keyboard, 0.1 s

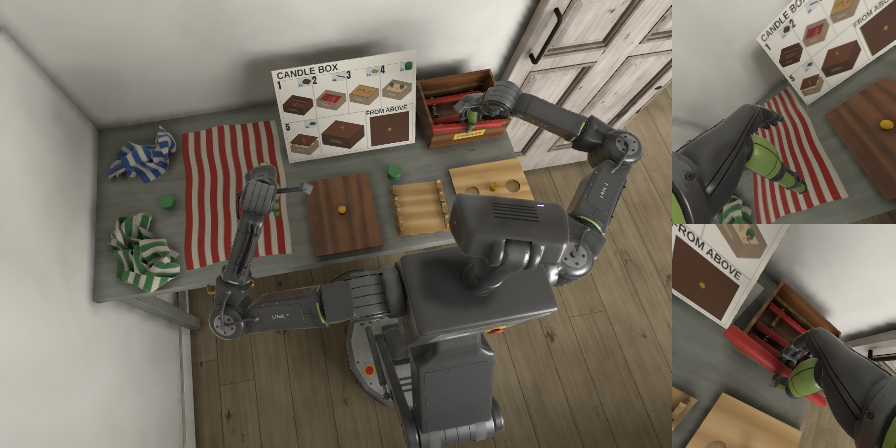R 373 1095 745, 3 98 -18, -19 19 96, 15, tips 16 31 124, 21 62 125, 4 61 125, -12 60 122, -27 58 110. L -179 1009 483, 0 100 0, 18 0 -98, 96, tips 15 12 123, 21 -106 124, 4 -106 125, -13 -107 122, -28 -104 102. Base. Camera 2052, -2 93 36, 100 2 0

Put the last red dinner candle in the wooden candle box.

R> d1 f1 w20 i1 x15
